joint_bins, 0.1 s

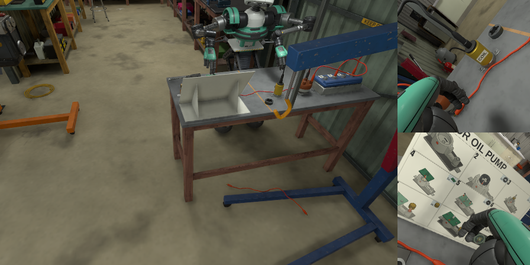R joints 71 73 -45 82 68 -68 15, 590 -518 986, 4 -2 -100, 98 -20 4, 46, tips 15 16 124, 23 77 125, 6 77 125, -10 40 66, -21 39 59. L joints 106 27 -97 108 50 -83 74, 541 14 938, 13 19 -97, -99 14 -10, 46, tips 15 -16 124, 24 -77 125, 6 -77 125, -10 -40 66, -22 -39 60. Torso joints 208. Base. Camera 1927 -980 1679, -73 21 -66, 26 97 3

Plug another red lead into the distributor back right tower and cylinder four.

128 128 128 128 128 128 128 123 128 128 128 128 128 128 128 128 128 128 128 128 128 128 128 128 128 128 128 128 128 128 122 128 128 128 128 128 128 128 128 128 128 128 128 128 128 128 128 128 120 128
